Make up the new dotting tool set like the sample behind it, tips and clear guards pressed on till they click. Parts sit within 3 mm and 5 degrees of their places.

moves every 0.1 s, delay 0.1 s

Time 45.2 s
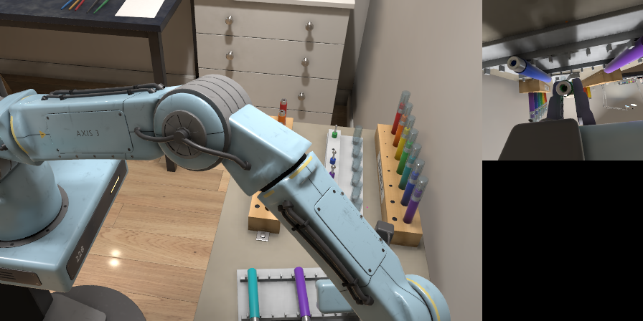C542 R542657354499574567400504494015e485582359

R490481525487491491500e490459539
R490482525487491490500e488461540
R490482526487491490500
R491482525486491491500
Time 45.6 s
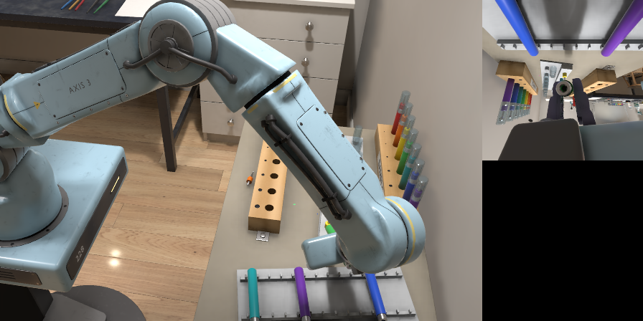C542 R538649366502586552404516479015e481564375

R491482526486490491500
R491481526487490491500
R491482526487491490500
R491484526487491490500
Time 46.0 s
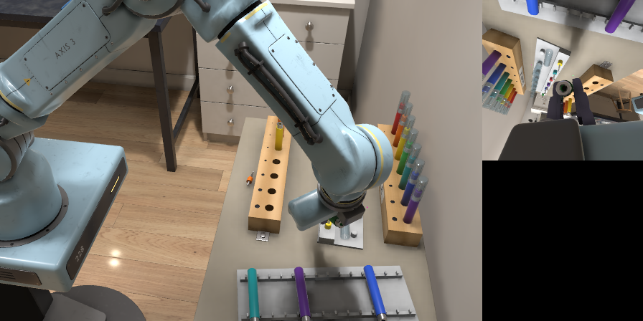C542 R533640378510594532412523459015e469546394

R491487527487491490500
R491490526487491491500
R491493526486491491500
R491496526486490490500
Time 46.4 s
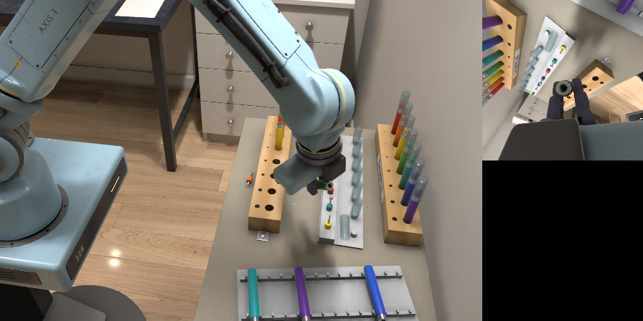C542 R530636388519597517421526445015e461539403

R491499527487490490500
R491501527487491490500
R492504527487491490500
R492506527487491490500
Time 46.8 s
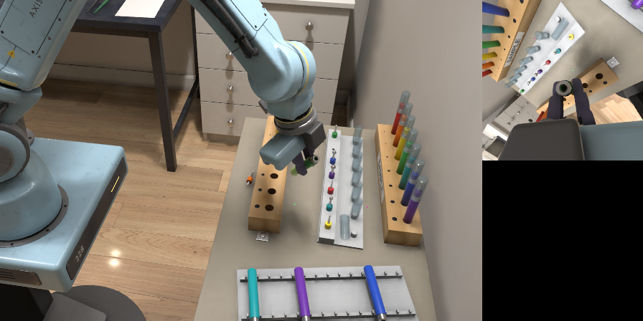C542 R526636400533595501434523429015e452534414

R492508526487491490500
R491509527487491490500
R491508527487491490500
R491508527487491490500
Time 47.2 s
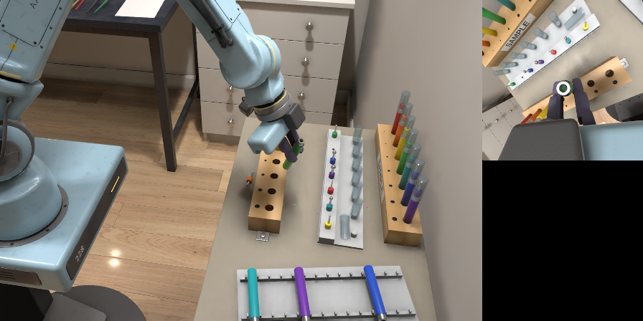C542 R522639411547587488448517416015e446534426

R491509528487491490500
R491508527487491490500
R492508525488491491500
R494506519491493493500
